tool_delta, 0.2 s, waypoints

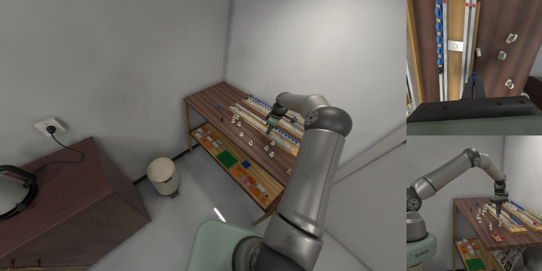R 404 650 604, 0 100 0, -65 0 -76, 4. Base. Camera 1544, 0 75 66, 100 0 0

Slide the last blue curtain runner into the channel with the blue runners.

R554488492500500506496 B500500500
